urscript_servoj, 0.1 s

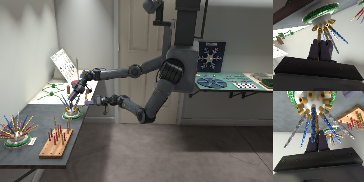R joints 59 -14 3 27 -35 -48 -13, 754 71 905, 41 59 -70, -83 56 0, 9. L joints 20 -8 -45 71 53 -19 -27, 654 22 863, 97 15 -20, -3 85 52, 10. Torso joints 388. Base. Camera -51 1368 1594, 22 -90 -39, -97 -25 3
servoj([1.0362, -0.2414, 0.0489, 0.4778, -0.6171, -0.8391, -0.2300]) # right
rq_move(230) # right
servoj([0.3406, -0.1354, -0.7884, 1.2441, 0.9214, -0.3247, -0.4787]) # left
rq_move(228) # left
set_torso([0.388])
set_base([0.000, 0.000, 0.0000])

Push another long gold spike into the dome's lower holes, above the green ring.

servoj([1.0360, -0.2418, 0.0508, 0.4778, -0.6192, -0.8408, -0.2282]) # right
rq_move(255) # right
servoj([0.3395, -0.1341, -0.7873, 1.2452, 0.9193, -0.3264, -0.4774]) # left
rq_move(255) # left
set_base([0.000, 0.000, 0.0002])
